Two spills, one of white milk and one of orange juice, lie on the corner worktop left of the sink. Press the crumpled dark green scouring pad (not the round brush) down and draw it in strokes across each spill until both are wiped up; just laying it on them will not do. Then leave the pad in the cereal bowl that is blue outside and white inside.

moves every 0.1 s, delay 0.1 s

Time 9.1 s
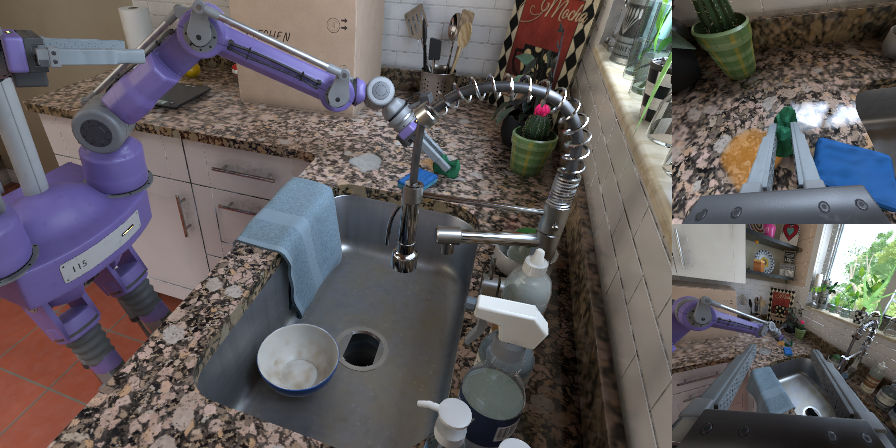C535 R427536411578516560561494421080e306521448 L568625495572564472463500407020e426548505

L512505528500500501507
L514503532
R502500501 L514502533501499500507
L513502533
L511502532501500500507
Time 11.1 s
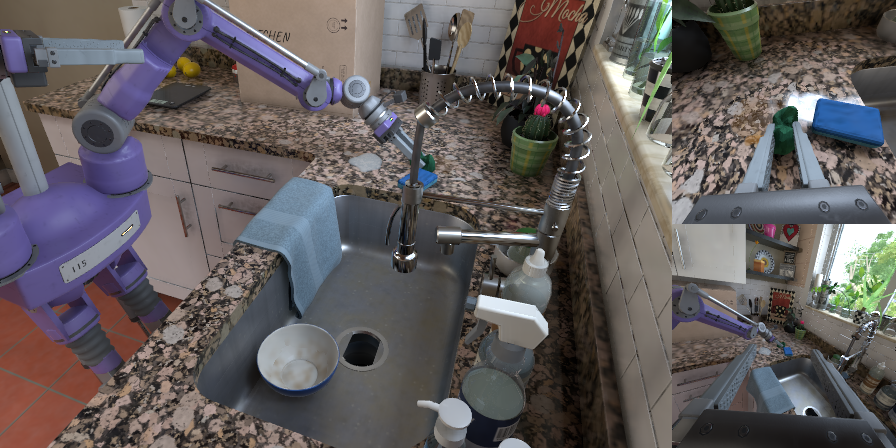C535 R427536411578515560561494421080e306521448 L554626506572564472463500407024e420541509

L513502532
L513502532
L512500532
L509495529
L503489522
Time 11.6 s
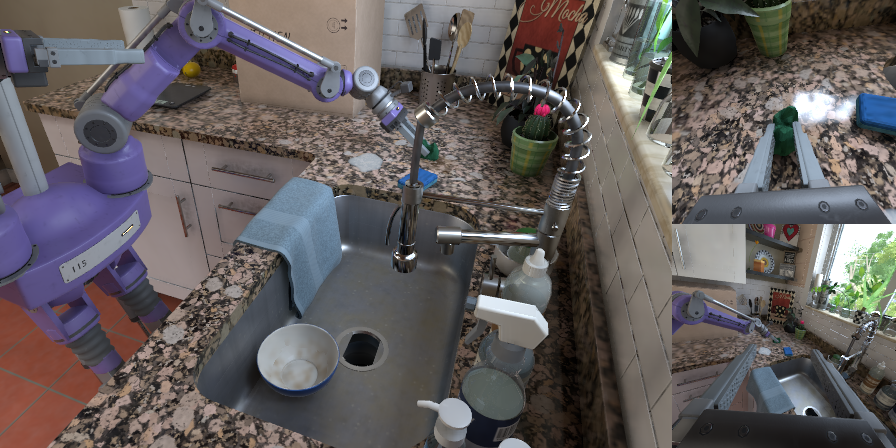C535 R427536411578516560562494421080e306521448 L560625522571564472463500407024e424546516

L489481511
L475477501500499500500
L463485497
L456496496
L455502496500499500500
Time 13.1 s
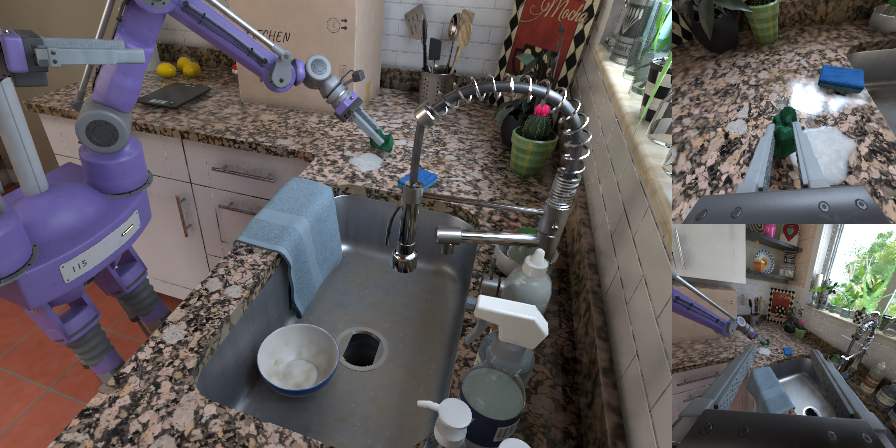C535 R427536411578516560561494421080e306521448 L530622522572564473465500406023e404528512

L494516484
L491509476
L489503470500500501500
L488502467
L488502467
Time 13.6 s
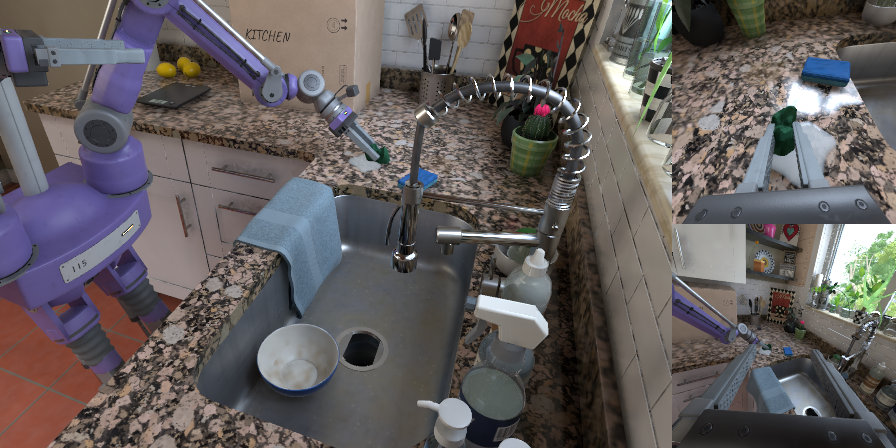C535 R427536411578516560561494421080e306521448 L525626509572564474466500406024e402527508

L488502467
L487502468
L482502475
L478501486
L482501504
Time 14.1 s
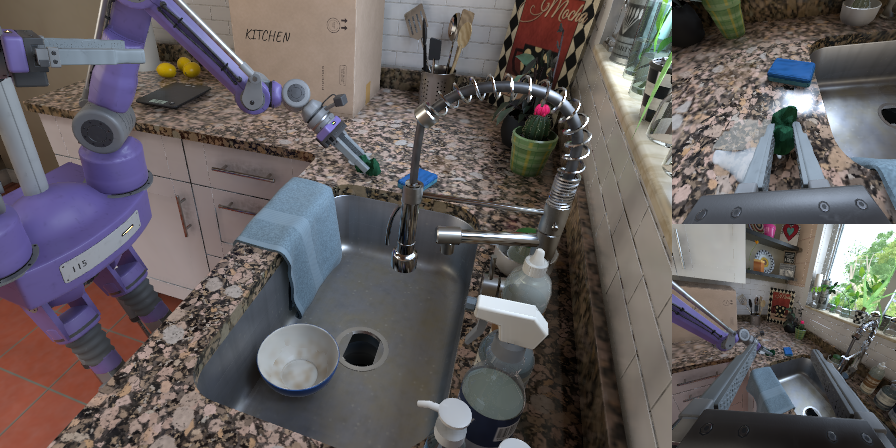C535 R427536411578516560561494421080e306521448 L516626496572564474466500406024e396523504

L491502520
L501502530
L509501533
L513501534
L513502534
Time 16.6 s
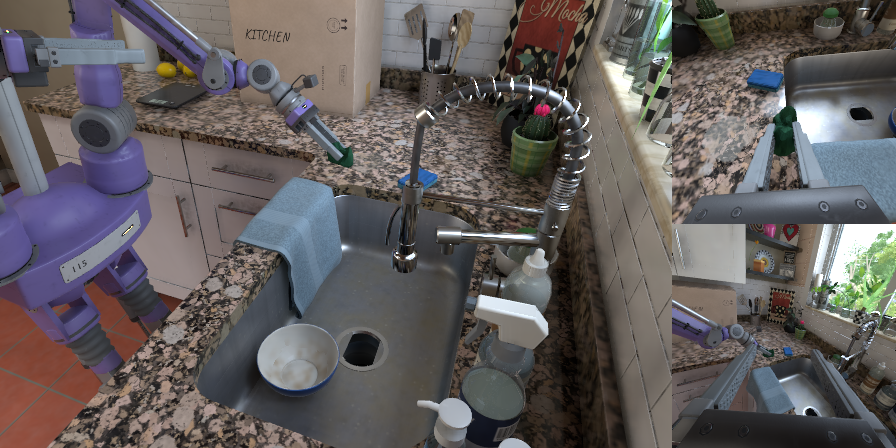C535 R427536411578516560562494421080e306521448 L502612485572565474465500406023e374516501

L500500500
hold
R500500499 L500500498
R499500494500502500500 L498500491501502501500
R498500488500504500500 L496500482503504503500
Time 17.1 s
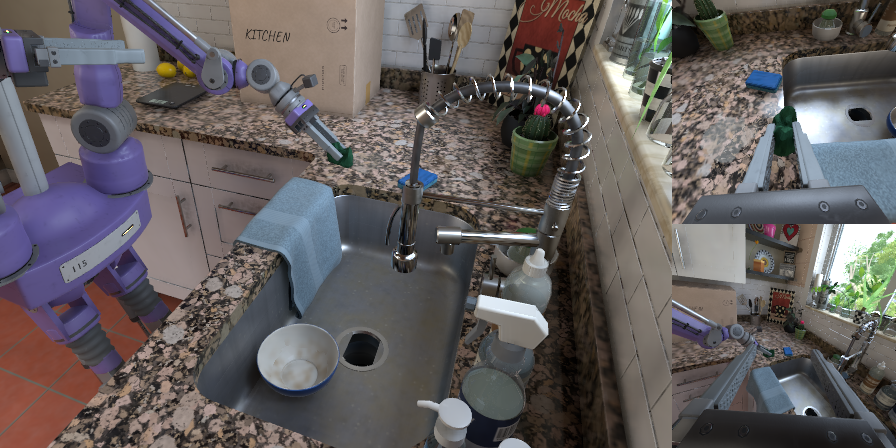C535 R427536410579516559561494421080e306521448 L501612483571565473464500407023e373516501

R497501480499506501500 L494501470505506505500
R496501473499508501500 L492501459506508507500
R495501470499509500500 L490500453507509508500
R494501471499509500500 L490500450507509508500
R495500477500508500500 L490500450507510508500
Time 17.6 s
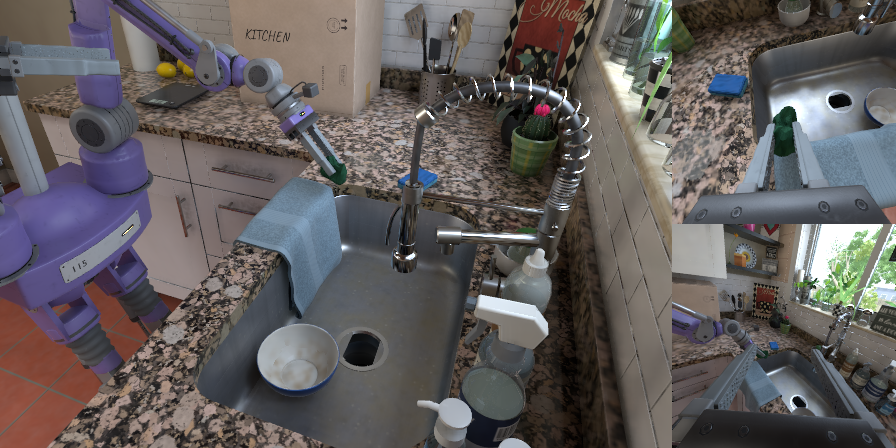C535 R424536396587517547548493413080e311522452 L497612460558577472451506413023e373516499

R496500485500505500500 L490500450507510508500
R498500493 L489500451507510508500
R500500498500501500500 L489500451508510508500
L490499451508509509500
L490499451507509509500
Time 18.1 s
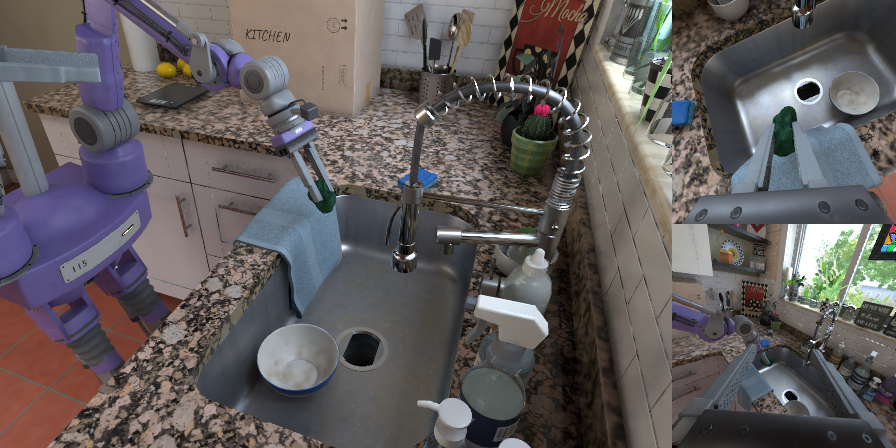C535 R423536392589517542544494410080e313522453 L492612436542587475436509424023e379518495

L490499451507510508500
L490499451507510508500
L489499451507510508500
L489500452507510508500
L490501452507509508500
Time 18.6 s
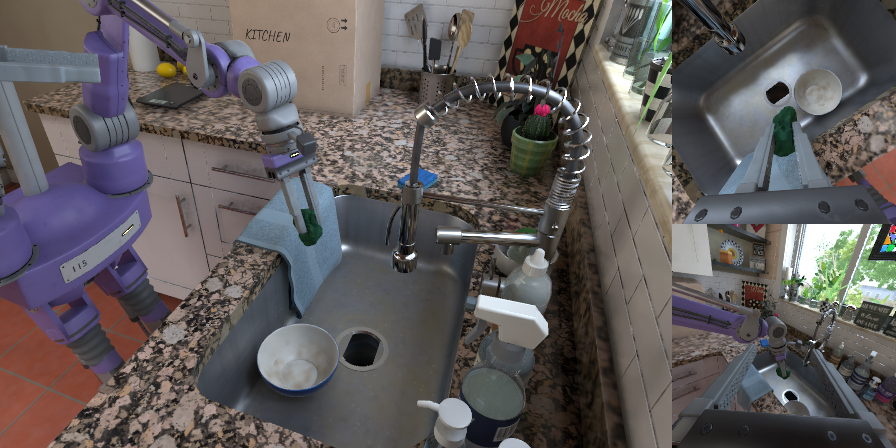C535 R423536392589517542544494410080e312522453 L485611406521596484420507440023e393526479

L490504452507509508500
L491513456507509508500
L492524461506508507500
L495536472504505505500
L497545483502503503500
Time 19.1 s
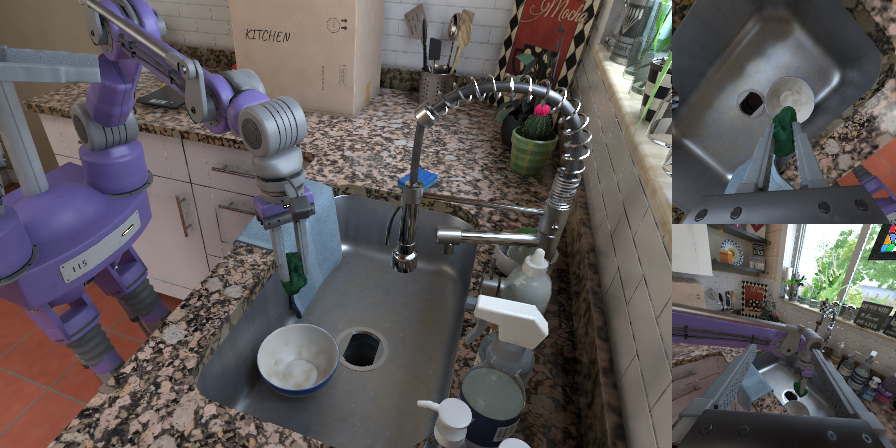C535 R423536392589517542544494410080e312522453 L481622383506600494412503453023e405543461

L498549493501502501500
L499549498
L500550500
L501550500
L501546500
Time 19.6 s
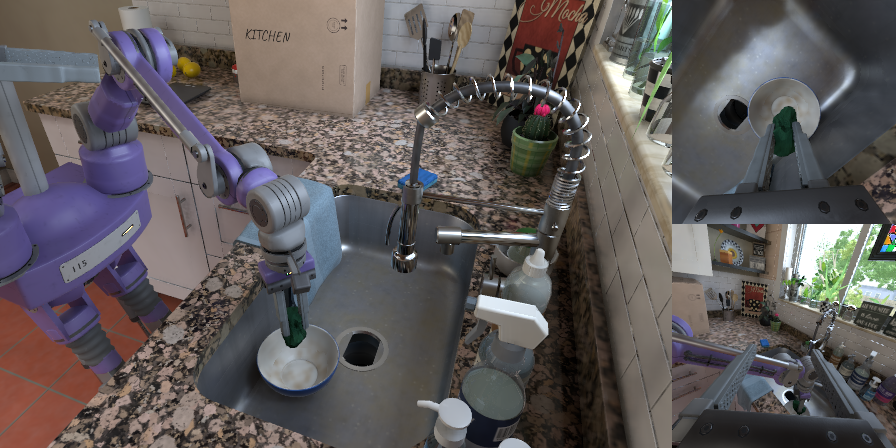C535 R423536392589517542544494410080e312522453 L480647381505600495411502455023e409550456

L500541500
L500534500
L501527499
L501521499
L501516500
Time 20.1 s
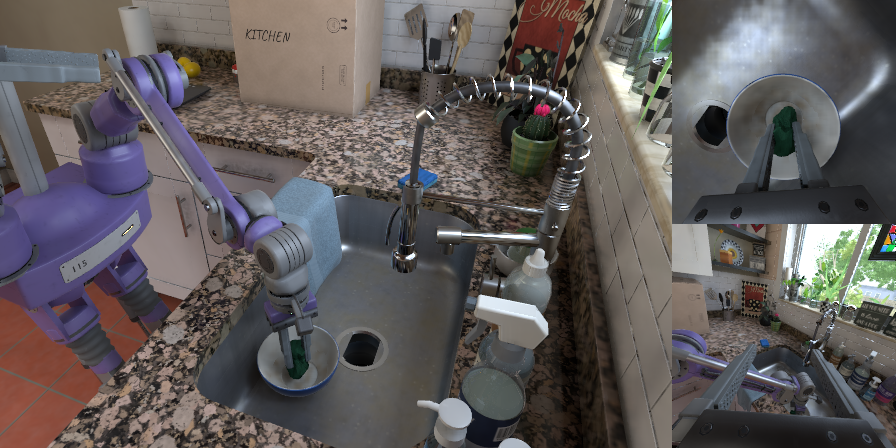C535 R423536392589517542544494410080e312522453 L481668381505600495411502455023e414561451

L501508500
L500503500
hold
hold
L500500499500500500540
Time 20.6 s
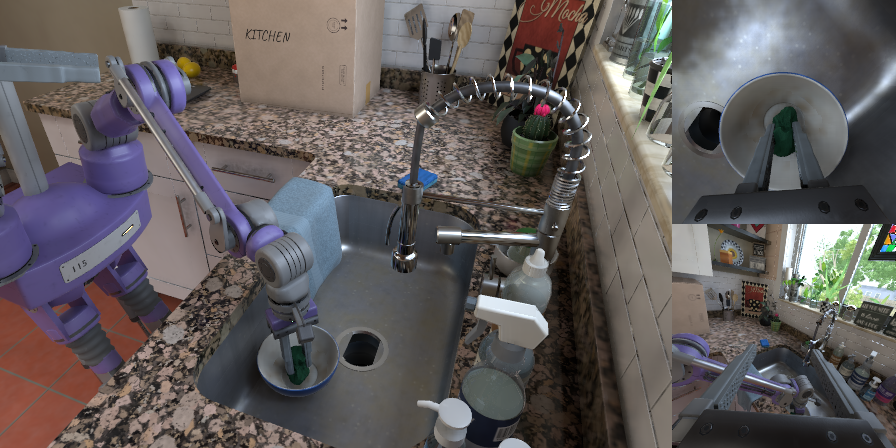C535 R423536392589517542544494410080e312522453 L481670381505600495411502455024e414563450

L500500500500500500540
L500500500500500500535
hold
hold
hold
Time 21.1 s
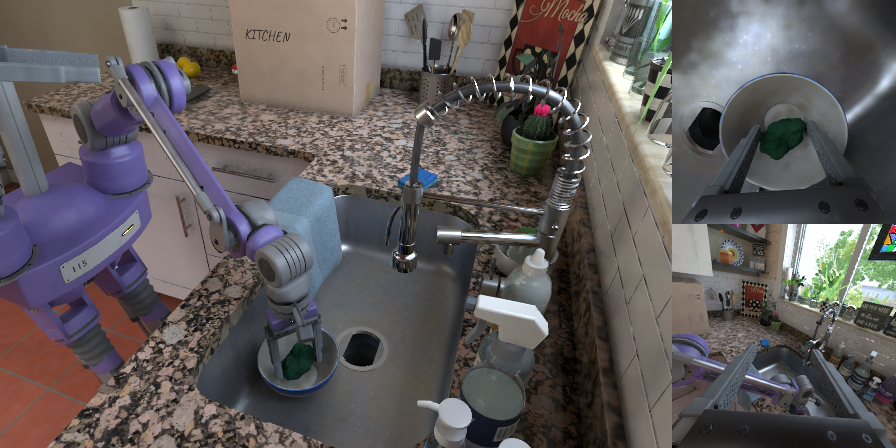C535 R423536392589517542544494410080e312522453 L481670381505600495411502455066e414563450

L500499500500500500509
L500492500
L499482501
L498470502
L498461502
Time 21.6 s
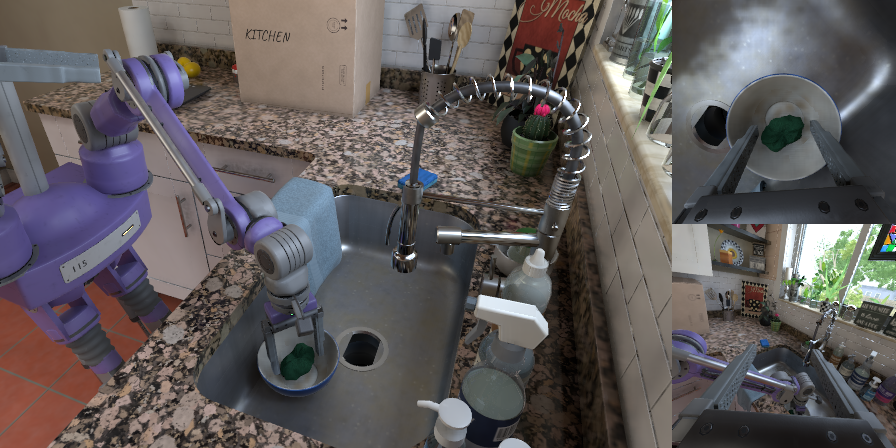C535 R423536392589517542544494410080e312522453 L480662381505600495411502455075e412558452

L498455501
L498452501
L497450501
L497450501
L498450501
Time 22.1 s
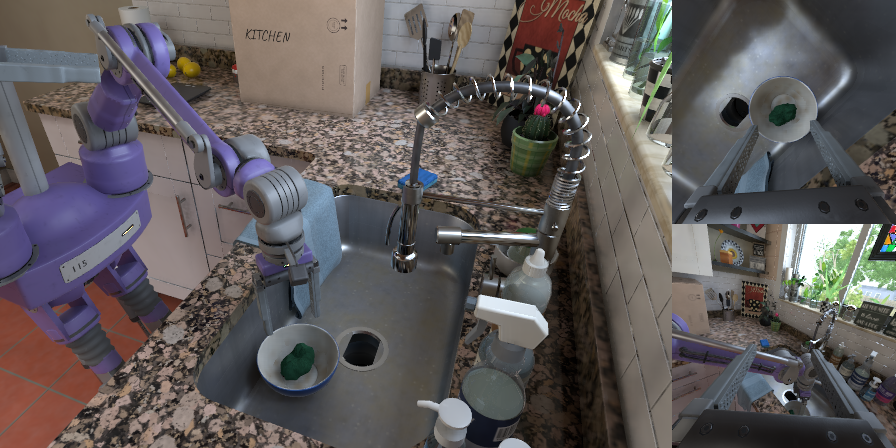C535 R423536392589517542544494410080e312522453 L479635382505600495411502455075e407546458

L498450501
L498452500
L498457500
L499468501
L499479501
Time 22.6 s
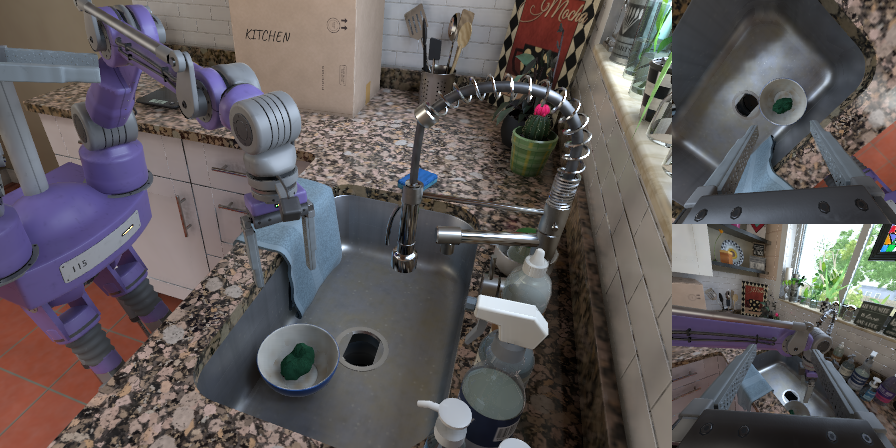C535 R423536392589517542544494410080e312522453 L478611382505600495411502455075e403541461

L500490500
hold
hold
hold
L500500500
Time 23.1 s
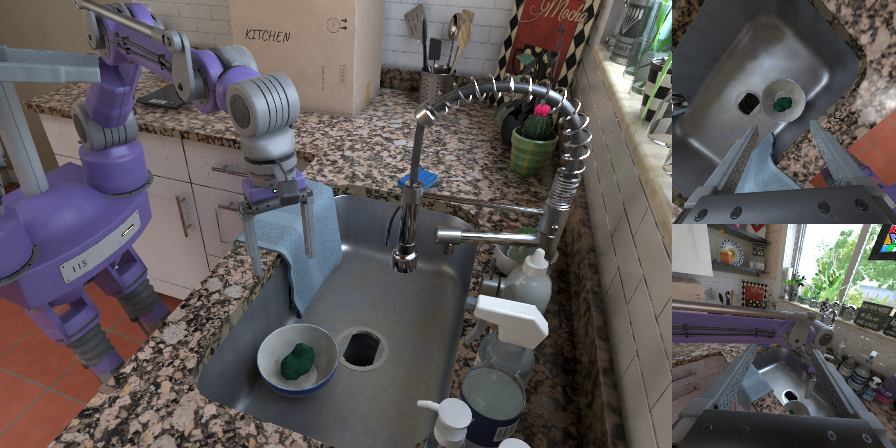C535 R423536392589517542544494410080e312522453 L478608382505600495411502455075e403541461

hold
hold
hold
hold
hold
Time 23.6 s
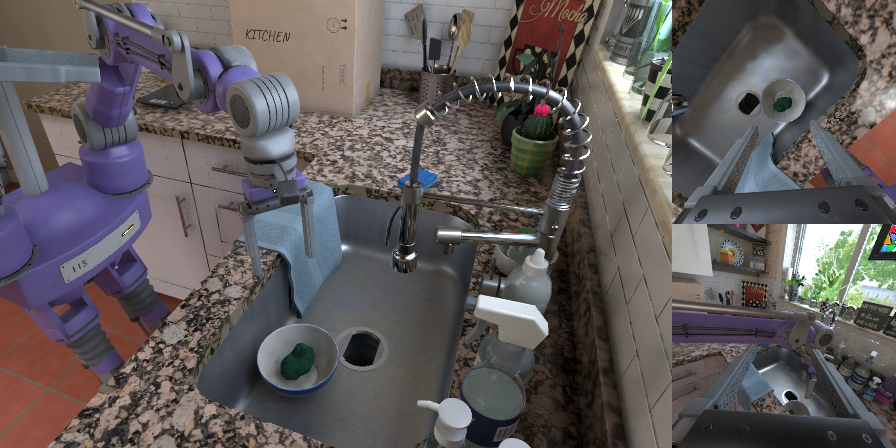C535 R423536392589517542544494410080e312522453 L478608382505600495411502455075e403541461

hold
hold
hold
hold
hold
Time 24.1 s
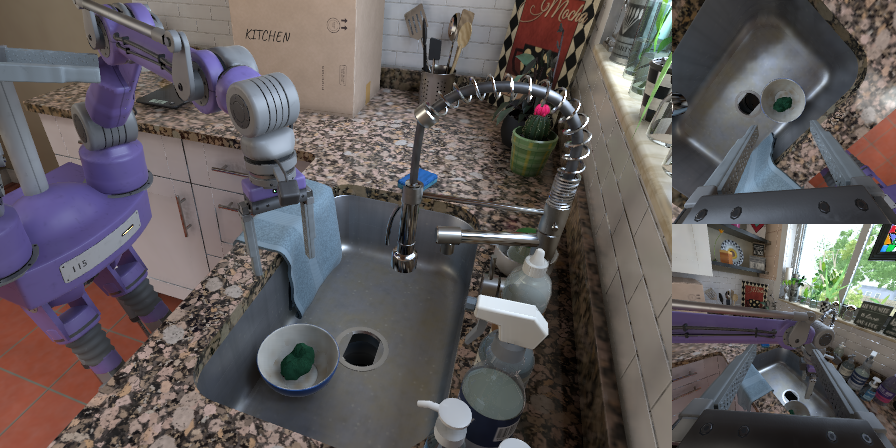C535 R423536392589517542544494410080e312522453 L478608382505600495411502455075e403541461

hold
hold
hold
hold
hold
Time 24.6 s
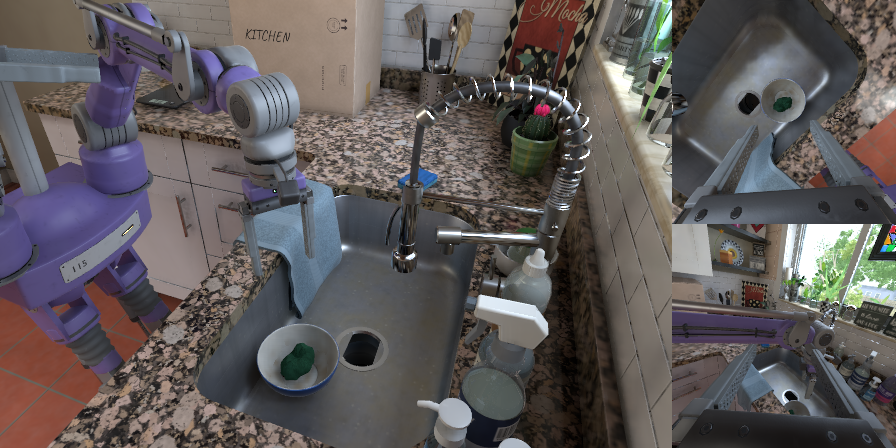C535 R423536392589517542544494410080e312522453 L478608382505600495411502455075e403541461

done
